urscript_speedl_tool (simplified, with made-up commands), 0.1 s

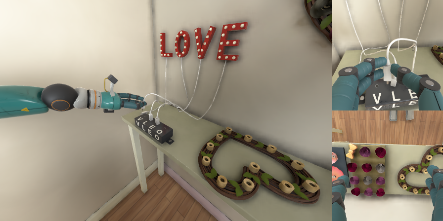R 329 68 14, 0 100 0, -78 0 63, 126, tips 0 -75 146, 12 74 147, -12 74 147. L -98 187 405, 76 32 57, 60 0 -80, 6, tips 0 12 144, 12 -9 146, -12 -12 147. Base. Head 39 29. Camera 311, 0 48 87, 100 0 0

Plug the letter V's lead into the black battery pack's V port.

right: speedl(in_tool([0.000, 0.000, 0.000, 0.00, 0.00, 0.00]), a=5)
right: rq_move(0)
right: set_thumb([0.000, 0.000, 0.000])
right: set_index([0.000, 0.000, 0.000])
right: set_middle([0.000, 0.000, 0.000])
left: speedl(in_tool([-0.067, -0.059, 0.036, -0.07, 0.61, 0.12]), a=5)
left: rq_move(255)
left: set_thumb([0.000, 0.000, 0.000])
left: set_index([0.000, 0.000, 0.000])
left: set_middle([0.000, 0.000, 0.000])
set_base([0.000, 0.000, 0.00])
set_head([0.00, 0.00])
